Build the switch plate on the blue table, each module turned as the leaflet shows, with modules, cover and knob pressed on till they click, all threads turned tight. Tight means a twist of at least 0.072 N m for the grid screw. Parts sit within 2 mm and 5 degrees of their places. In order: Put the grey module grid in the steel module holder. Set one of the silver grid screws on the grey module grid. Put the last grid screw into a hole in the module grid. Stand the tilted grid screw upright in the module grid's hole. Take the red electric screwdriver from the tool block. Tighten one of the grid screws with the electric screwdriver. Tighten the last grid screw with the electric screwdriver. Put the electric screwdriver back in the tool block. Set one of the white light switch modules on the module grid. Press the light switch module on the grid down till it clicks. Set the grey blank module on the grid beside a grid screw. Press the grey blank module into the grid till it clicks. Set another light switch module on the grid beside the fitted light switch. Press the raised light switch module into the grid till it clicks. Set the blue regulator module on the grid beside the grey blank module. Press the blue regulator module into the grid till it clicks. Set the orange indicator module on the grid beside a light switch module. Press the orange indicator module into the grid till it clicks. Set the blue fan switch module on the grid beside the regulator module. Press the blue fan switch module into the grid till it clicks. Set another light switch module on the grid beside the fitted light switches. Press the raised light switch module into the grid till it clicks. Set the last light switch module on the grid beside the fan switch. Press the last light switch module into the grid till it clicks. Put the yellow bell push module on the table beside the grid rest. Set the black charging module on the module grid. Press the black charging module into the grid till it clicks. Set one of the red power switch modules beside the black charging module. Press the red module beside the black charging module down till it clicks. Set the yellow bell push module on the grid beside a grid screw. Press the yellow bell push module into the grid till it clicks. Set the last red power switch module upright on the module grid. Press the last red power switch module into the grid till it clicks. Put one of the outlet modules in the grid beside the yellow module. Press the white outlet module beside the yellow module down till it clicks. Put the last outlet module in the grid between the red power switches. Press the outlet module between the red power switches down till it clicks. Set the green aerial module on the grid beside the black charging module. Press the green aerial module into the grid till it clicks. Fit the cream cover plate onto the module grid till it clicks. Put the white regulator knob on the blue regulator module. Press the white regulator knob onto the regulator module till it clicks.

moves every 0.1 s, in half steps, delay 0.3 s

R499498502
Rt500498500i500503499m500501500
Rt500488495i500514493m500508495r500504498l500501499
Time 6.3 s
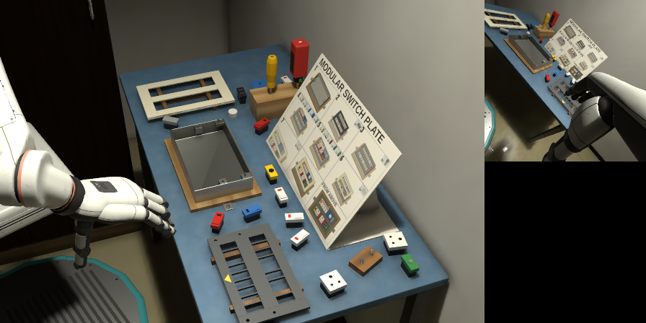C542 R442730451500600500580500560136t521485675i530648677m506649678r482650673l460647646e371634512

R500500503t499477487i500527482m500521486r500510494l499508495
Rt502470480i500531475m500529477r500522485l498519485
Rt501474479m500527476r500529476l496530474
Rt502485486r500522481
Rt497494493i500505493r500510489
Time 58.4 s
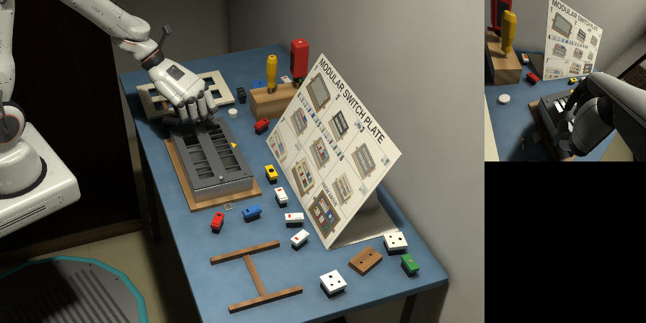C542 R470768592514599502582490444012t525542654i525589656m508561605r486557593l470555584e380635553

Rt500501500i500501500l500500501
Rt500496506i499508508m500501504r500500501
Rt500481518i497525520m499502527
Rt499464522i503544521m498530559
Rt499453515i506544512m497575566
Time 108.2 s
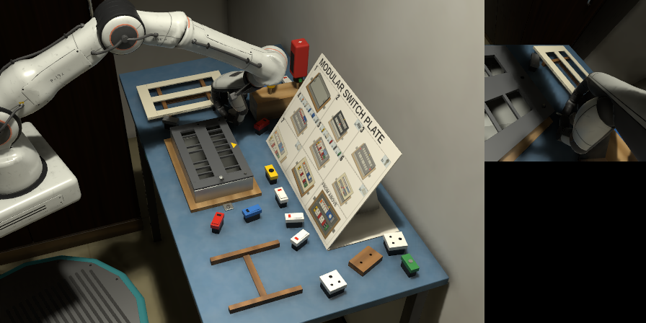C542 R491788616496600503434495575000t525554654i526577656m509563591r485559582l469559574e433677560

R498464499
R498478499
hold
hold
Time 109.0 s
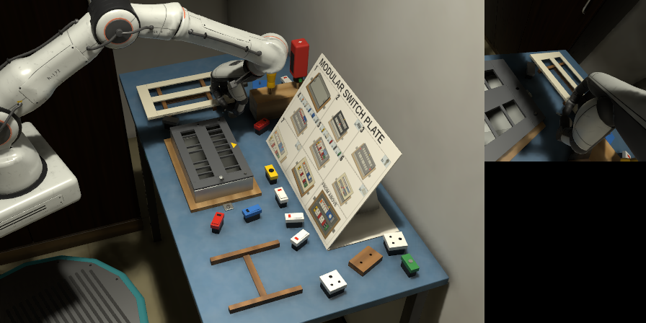C542 R491780616496600503434495575000t525554654i526577656m509563591r485559582l469559574e431674559

R498422499
R500414500
R498414499
R497414500
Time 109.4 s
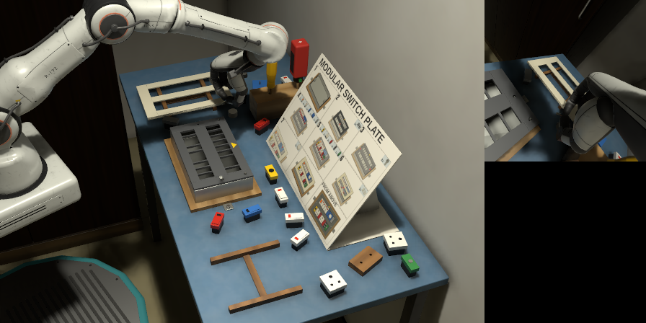C542 R491767616497600504434495575000t525554654i526577656m509563591r485559582l469559574e428668558

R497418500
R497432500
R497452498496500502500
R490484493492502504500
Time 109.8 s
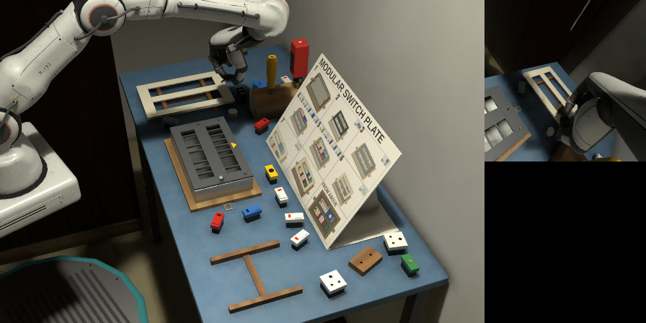C542 R491749616497600504434495575000t525554654i526577656m509563591r485559582l469559574e424663557

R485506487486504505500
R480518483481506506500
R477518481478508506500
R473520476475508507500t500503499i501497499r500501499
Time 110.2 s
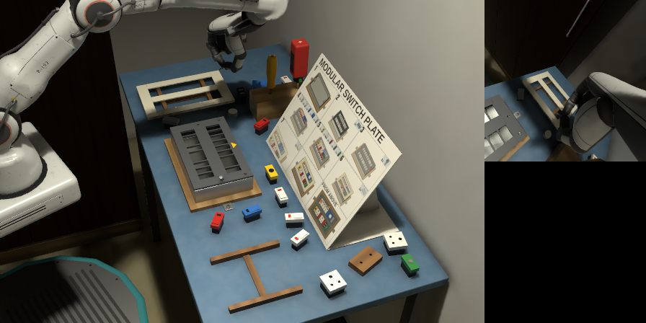C542 R489744614495600498435498576000t525554654i526577656m509563591r485559582l469559574e423662557

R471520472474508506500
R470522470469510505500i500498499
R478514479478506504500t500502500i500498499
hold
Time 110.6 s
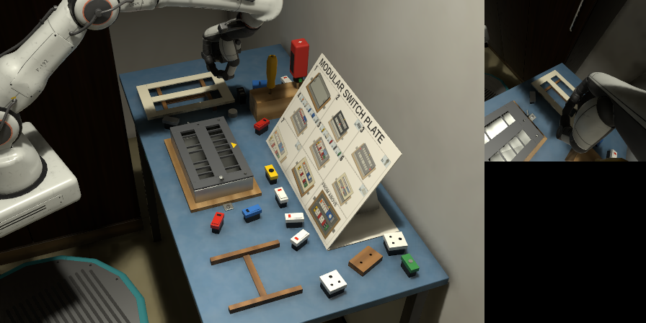C542 R484749608490598481440509579000t525556653i527574656m509563591r486560582l469559574e421661558

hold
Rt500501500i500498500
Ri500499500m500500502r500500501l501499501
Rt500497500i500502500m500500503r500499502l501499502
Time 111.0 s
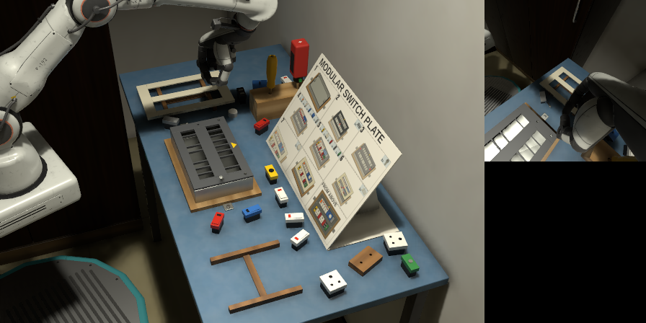C542 R481750605487595471442516580000t525556654i527574656m509563591r486560582l469559574e421660559

Rt499489503i498512501m500497506r500499503l501498505
Rt499482501i497520501m499500507r500498509
Rt499483501i497520500m499500506r500500506l500499503
Rm500500504r500500505l500499502
Rt500496499m500500507r500500503l500500502
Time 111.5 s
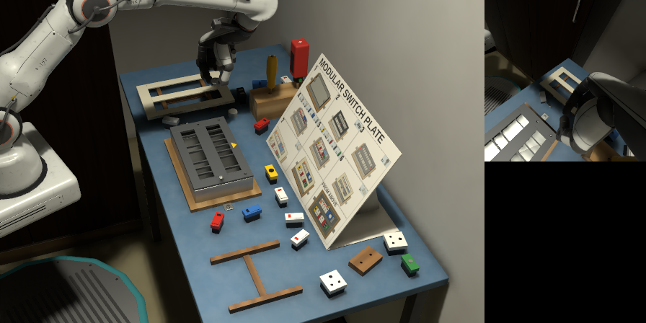C542 R481750605487595471442516580006t524546656i525585657m509561597r486558586l470557578e421660559

Ri500501500l500500502
Rr500499502l501500502
Rm500500501r500499502l501500502
Rl501500502
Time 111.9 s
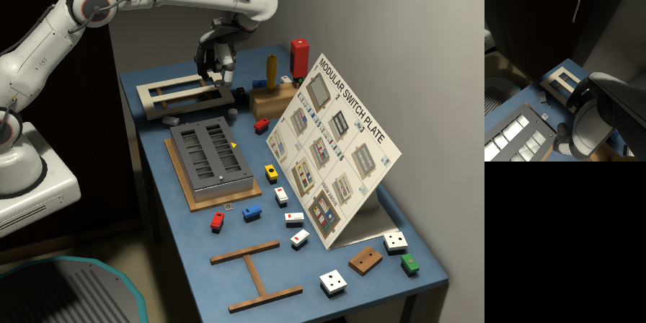C542 R481750605487595471442516580022t524536654i524598656m509562605r486558592l469556581e421660559

Rl500500502
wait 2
Rt500500501i500500501
Rt500495508i498508510
Rt500479519i497525520
Rt501462521i498541518
Rt501456512i500535509
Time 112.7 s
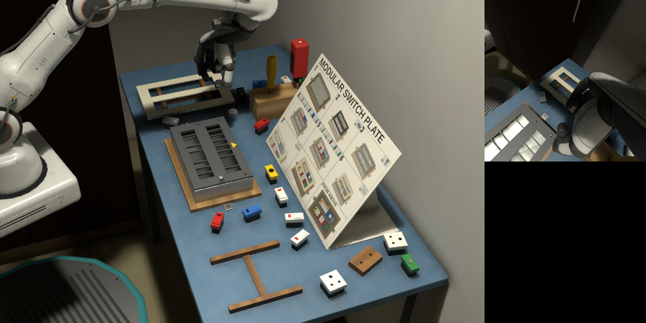C542 R481750605487595471442516580025t524535656i523600660m509562606r486557594l469556584e421660559

Rt498470502i501524500
Rt497486498
Rt497495499
hold
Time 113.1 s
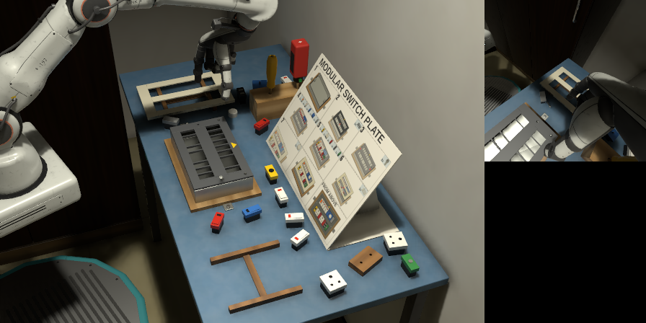C542 R481750605487595471442516580093t524489677i521644677m509562606r486557594l469556584e421660559

R498496499t500509501i500497501
R498490499t500515502i500491502
R497486498t500515502i500489502
R497484498i500489501
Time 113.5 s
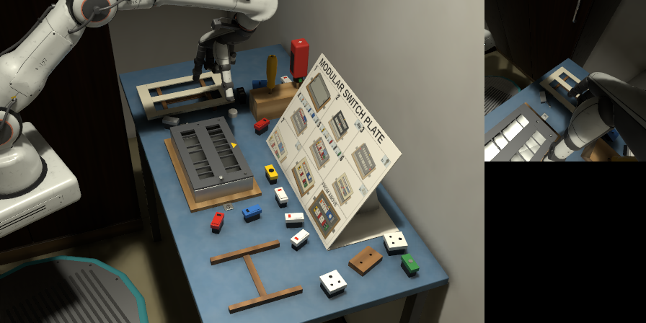C542 R481750605487595471442516580098t521485675i521648676m509562606r486557594l469556584e421660559

R498482499i500489500
R500482500t500500498i500490499
R498482499t500500498i500490500
R496480499500502500500t500507499i500489500
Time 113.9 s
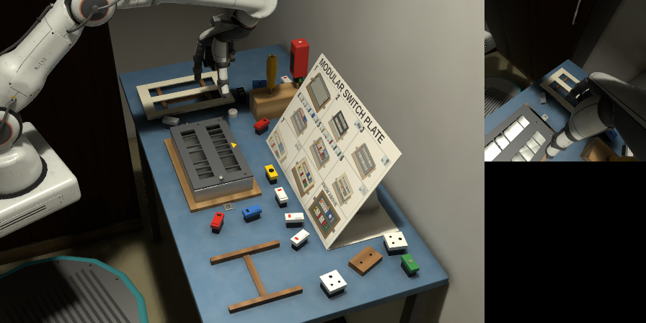C542 R481747605487595471442516580074t522502679i522633679m509562606r486557594l469556584e420660559

R496476499t500510500i500488500
R497476498t500510500i500489500
R498478499503502500500t500511500i500489500
R496482499503504500500t500510500i500488500
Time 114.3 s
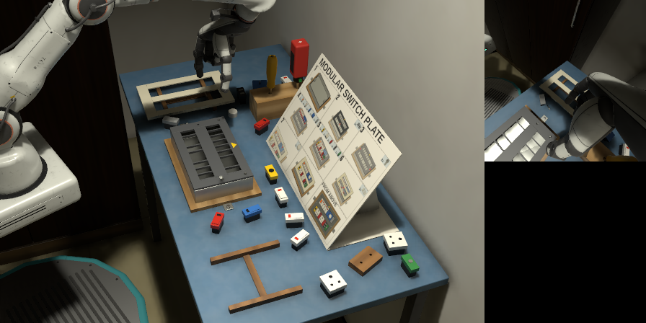C542 R481743605487595472442516580062t522507677i522618678m509562606r486557594l469556584e419658559

R493488500503506500500t500510500i500488500
R489498502504508498500t500510500i500487500
R486506502506512499500t500510500i500487500
R484508501507512497500t500511500i500487500
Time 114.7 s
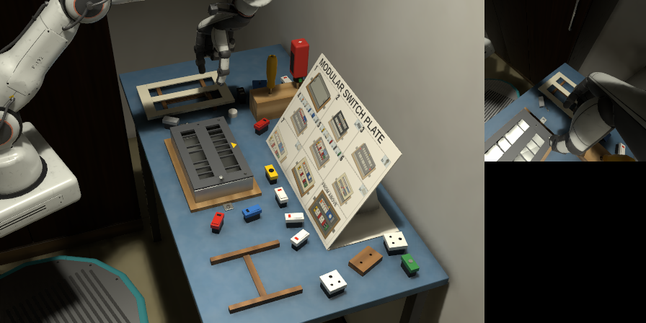C542 R480739606487596474445515582042t522519677i522604678m509562606r486557594l469556584e417656558

R484510501508512496500t500511500i500489500
R482512501508512496500t500512500
R482518501508514496500t500512500
R482522501508516496500t500512500
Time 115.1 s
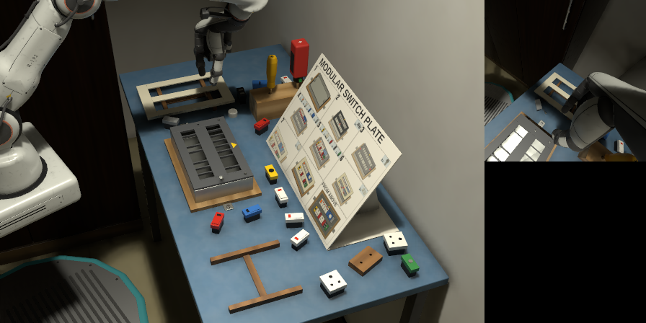C542 R477742607487597479452512587022t522532677i522588679m509562605r486557594l469556584e413652555

R479526502511518495500t500502499i501496499m500500499r500500499
R476528502511518495500t500501500i500499500m499500500r500501500
R479526502510516493500t500501500m499500500r500501500
R479528502509516491500t500506499i500498499m500500499r500500499
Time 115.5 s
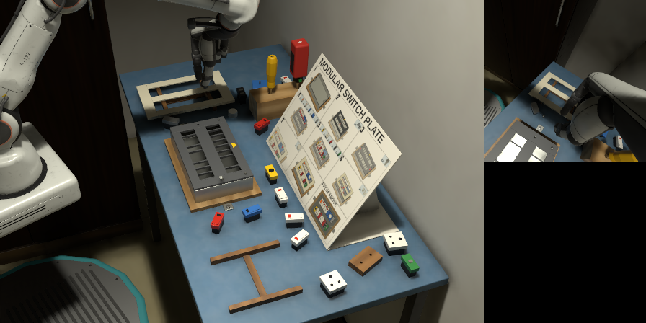C542 R473747608487598486464508593007t522545677i522584678m509562605r486557594l469556584e408647552

R478528504509518494500t500504500i500501500r500500499
R476530502510518493500m501500500r500499500
R476530502509518491500m500500501r500500501
R475528504509518491500
